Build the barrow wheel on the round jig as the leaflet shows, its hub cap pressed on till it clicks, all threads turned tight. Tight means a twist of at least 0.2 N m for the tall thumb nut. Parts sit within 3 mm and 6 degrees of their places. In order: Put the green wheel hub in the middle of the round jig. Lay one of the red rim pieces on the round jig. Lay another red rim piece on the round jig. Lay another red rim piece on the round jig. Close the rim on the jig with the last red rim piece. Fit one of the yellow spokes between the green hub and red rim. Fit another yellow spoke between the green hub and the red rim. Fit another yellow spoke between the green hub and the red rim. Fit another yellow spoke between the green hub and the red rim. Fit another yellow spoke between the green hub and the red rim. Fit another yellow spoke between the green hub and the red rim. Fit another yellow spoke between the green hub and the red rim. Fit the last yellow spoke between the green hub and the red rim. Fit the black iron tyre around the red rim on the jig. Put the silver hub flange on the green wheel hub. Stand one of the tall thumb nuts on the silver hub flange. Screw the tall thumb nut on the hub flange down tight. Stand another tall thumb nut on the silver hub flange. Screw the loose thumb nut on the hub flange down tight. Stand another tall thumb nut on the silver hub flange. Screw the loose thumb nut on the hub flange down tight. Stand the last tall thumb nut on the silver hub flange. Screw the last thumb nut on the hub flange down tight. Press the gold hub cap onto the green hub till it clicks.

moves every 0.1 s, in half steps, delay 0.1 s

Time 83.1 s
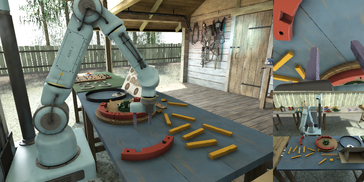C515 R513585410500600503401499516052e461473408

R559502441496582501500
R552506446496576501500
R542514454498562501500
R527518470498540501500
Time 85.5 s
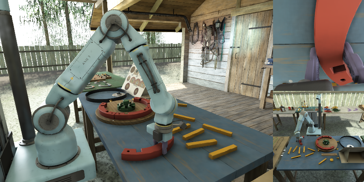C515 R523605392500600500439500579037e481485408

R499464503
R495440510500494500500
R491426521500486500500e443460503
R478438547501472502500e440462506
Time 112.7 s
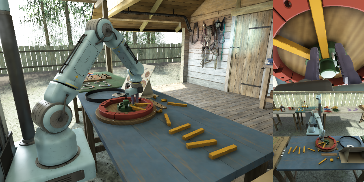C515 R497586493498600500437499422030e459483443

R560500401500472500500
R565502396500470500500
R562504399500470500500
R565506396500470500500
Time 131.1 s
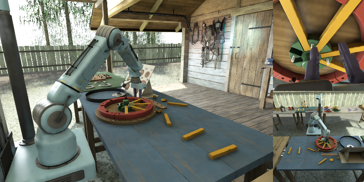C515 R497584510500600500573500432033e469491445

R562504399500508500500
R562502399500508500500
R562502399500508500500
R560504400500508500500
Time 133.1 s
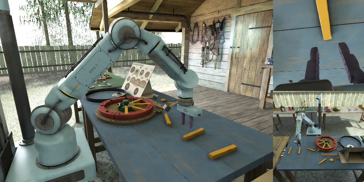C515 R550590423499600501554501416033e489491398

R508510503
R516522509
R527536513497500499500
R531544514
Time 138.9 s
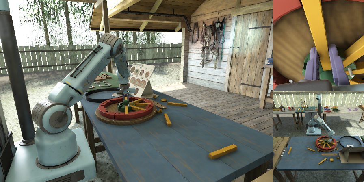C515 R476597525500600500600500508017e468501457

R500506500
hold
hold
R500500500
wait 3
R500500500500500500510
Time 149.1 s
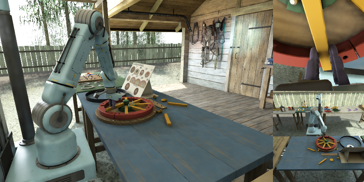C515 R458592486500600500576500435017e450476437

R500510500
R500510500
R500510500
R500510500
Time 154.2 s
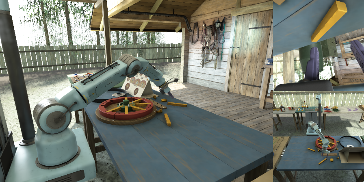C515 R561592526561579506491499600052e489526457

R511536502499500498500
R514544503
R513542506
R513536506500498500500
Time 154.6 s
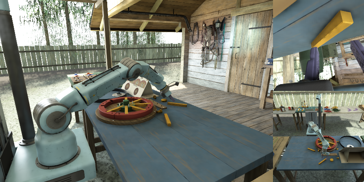C515 R563600527561579506491500600052e490533460

R508524505
R505516502500500500460
R500506500500500500460
R500502500500500500460
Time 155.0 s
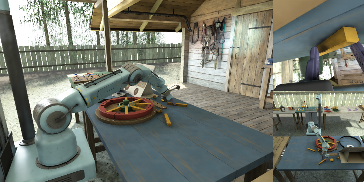C515 R565604528561579506490500600049e491537461

R502498499500500500462
hold
R500500500
hold
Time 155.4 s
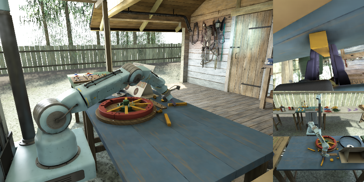C515 R565605528561579506490500599017e491537461

hold
R500494500
R500480500
R498458501
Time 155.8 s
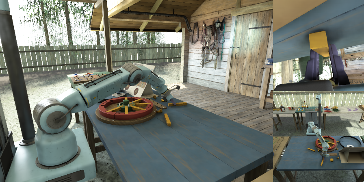C515 R565603528561579506490500599017e491536460

R494432500500502500500
R482420498500504500500
R456434498500510500500e477442492
R428456498500516500500
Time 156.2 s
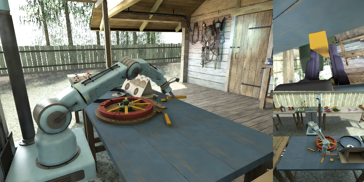C515 R560588528561579504494500600017e487525459

R403476499500520500500
R390488498500524500500
R387494497498526501500
R387494497498526501500
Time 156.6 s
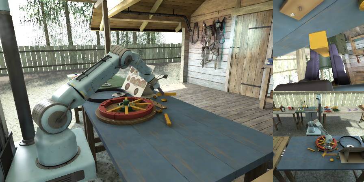C515 R537584527561579494511500599017e476512461

R387494497500526500500
R385494497500526500500e448470516
R385494497498526501500
R385496497498526501500
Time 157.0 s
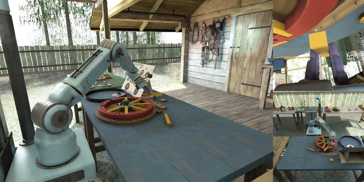C515 R516583526559579483527500596017e467506464

R383496498500524500500
R383494498500524500500
R385494497500526500500
R385496497500526500500
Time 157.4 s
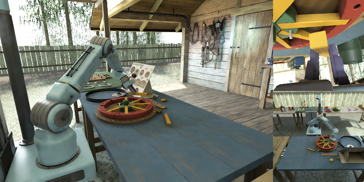C515 R487581525555579471547500588017e451501468

R385494497499524503500e455496516
R388496499499524503500e459500516
R399504499500522500500e462506519
R420518499500518500500
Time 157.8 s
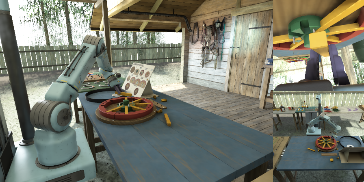C515 R464580524549579462562500579017e442500472

R450534498500512500500
R477542501
R492536501
R498522501
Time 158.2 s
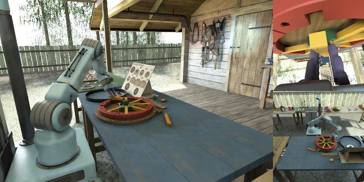C515 R456587524547578459566500575017e440504475

R500510500
hold
hold
R502500499
R500502500498502501500
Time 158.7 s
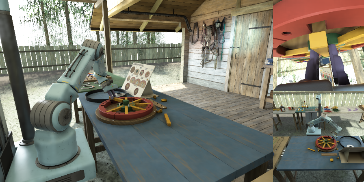C515 R456589524547579459566500575017e440505476

R501506502499502503500
R501508502
R500508500
R500510500
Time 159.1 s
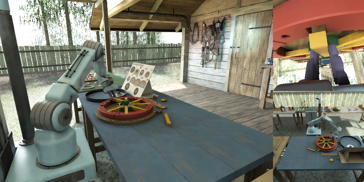C515 R456590524545579459566501575017e441506476

R501510502
R500510500
R500512500
R500512500
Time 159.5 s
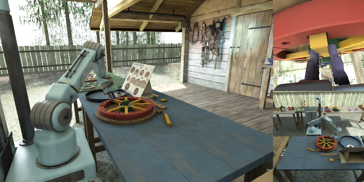C515 R456593524545579459566501575017e441507477

R500510500
R500510500
R500510500
R500508500
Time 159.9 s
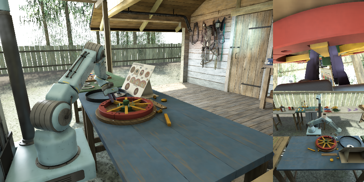C515 R456595524545579459566501575017e441509478

R500508500
hold
hold
R500500500
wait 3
R500500500500500500510
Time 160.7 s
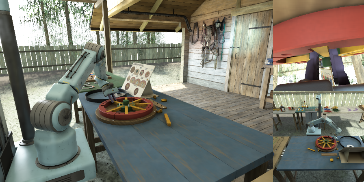C515 R456596524545579459566501575017e441509478

hold
hold
hold
R500498500
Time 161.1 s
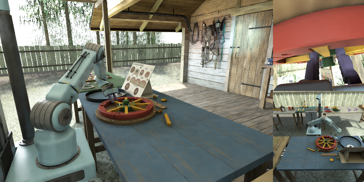C515 R456596524545579459566501575027e441509478

R499486498
R499468496
R499440496
R505422492501502502506
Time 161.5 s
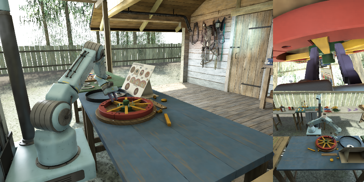C515 R456591523545579459566501575027e440505475

R524430478504508505500
R542454460507514508500
R562480444511520511500
R574498431513524512500
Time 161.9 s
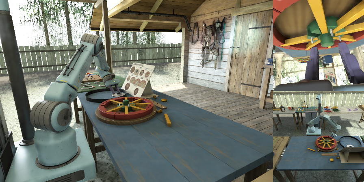C515 R461578519541582459570501571033e443497468

R581506428515526511500
R581506428515526511500
R579506428515524511500e557476431
R583508427517524511500e556480429
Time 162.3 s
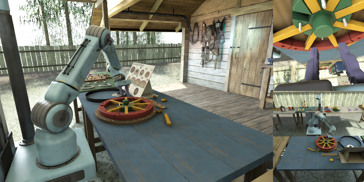C515 R480579502524590463584501555033e459489451

R581506428518524508500
R578506429518526508500
R581506428518526508500
R582506430517524506500
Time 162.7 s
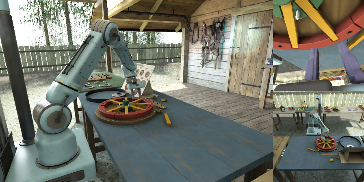C515 R496580488512595471592501540033e466486439

R580504430519524505500
R582504430519526504500
R582506430519526504500
R583508431519524504500
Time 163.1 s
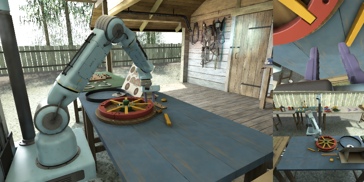C515 R514581472503598483598500522033e474485426

R579508433518522502500
R571514440517522500500
R550526457513516499500
R530534473508510499500
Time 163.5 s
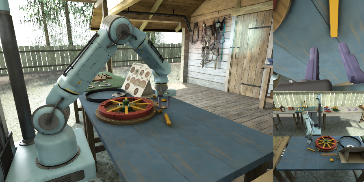C515 R532584458500600496600501504033e482487414

R513532489
R505524496
hold
R499504503
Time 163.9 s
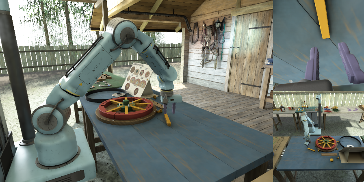C515 R536590454500600500600500499033e486490411

hold
hold
R500508506
R502520516
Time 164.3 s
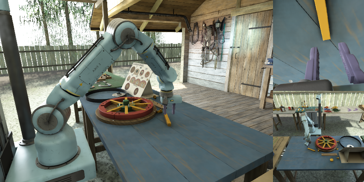C515 R536591455500600500600500500033e486490412

R505536528
R505544535501502502500
R504546526
R506542515
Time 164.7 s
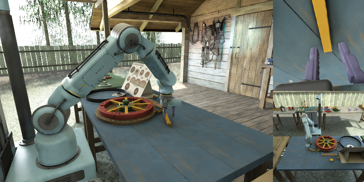C515 R536597460499600500600501499033e490495416

R505532507
R503524503500500500467
hold
R500504500
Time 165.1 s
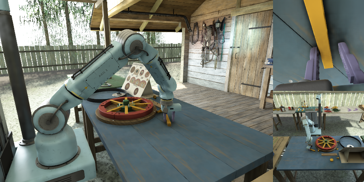C515 R537605462499600500600501499027e494501419

hold
R500500500
hold
R500496500
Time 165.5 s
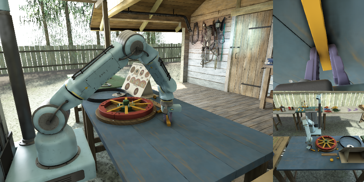C515 R537605462499600500600501499017e494501419

R500482500
R500462500e489482487
R496434501500498500500e478470483
R490416506500492500500
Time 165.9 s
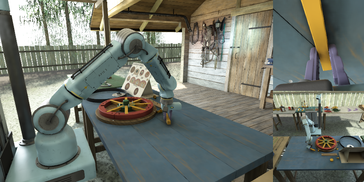C515 R537600462499600500600501499017e491497417

R465422520500478500500
R438440535498462501500
R416462548498448501500
R401474555500440500500
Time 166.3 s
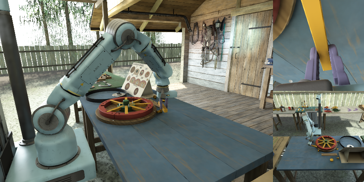C515 R530585466499600500599501515017e484489416

R400480556501436502500
R398480557501436502500
R396480558501436502500
R396480558500436500500
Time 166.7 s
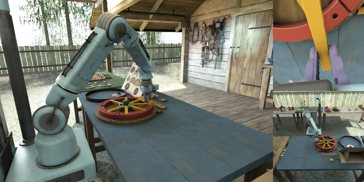C515 R508580478499600499581501559017e475484419

R401480554500438500500
R399480554501438502500
R400480556501438502500
R401482555501438502500
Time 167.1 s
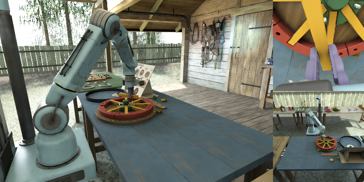C515 R485575491499600499543501590017e468480424

R406490551500442500500
R419502544500452500500
R447526529501468502500
R473548515501484502500
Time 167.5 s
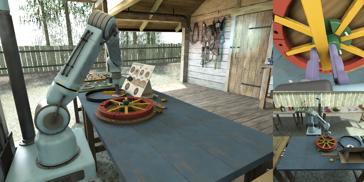C515 R463574502499600499498501600017e465482433

R493560505500494500500e525528527
R499562503
R500550500
R499532498
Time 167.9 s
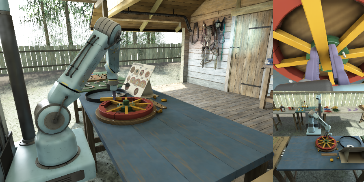C515 R461586503499600499493501600017e469487438

hold
R502504499
R500500500
hold
R500500500
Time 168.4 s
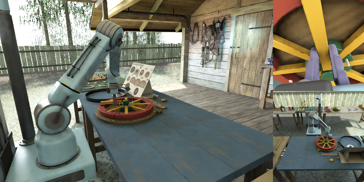C515 R461590503499600499493501600017e470489440

R500502500502500499500
R503506501
R503510501502500499500
R503512501501500497500
R501510502501500497500
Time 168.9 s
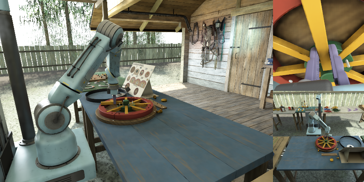C515 R461591503500600500493500600017e470489440

R501510502
R500510500
R500512500
R500512500
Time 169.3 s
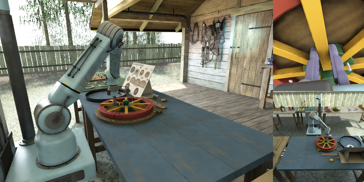C515 R461594503501600501493499600017e471490441

R500510500
R500510500
R500512500
R500510500
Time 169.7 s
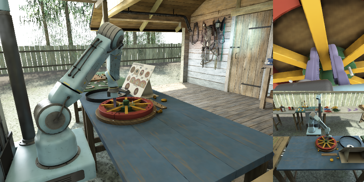C515 R461596504501600501493499600017e471491443

R500508500
hold
R500500500
hold
hold
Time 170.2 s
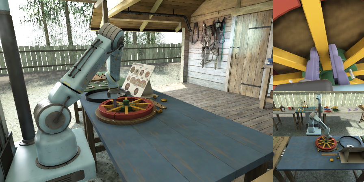C515 R461597504501600501493499600017e471491443

hold
hold
hold
R500500500500500500510
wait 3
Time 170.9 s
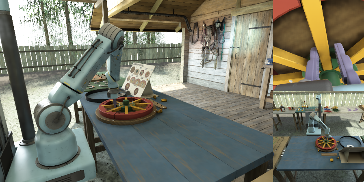C515 R461597504501600501493499600027e471491443

hold
R499490498
R500474496
R504448494500502500500
R509426495500504500492
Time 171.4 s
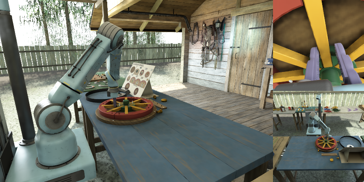C515 R461593503501600501494499600027e470488439

R525428486500516500500
R549450472500532500500
R575476460500546500500
R590494450500554500500
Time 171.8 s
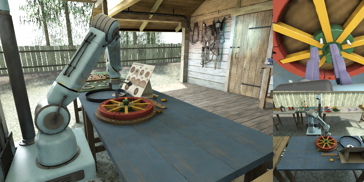C515 R467580500501600501507499600019e467483432

R597502447499558503500
R600502444499562503500
R597504447500562500500
R597504447499562498500
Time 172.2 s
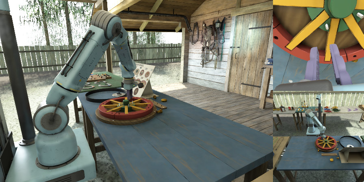C515 R488580488500600500549500587019e471482424

R597504445500560500500
R599502445500560500500
R597502447500560500500
R599504446500562500500
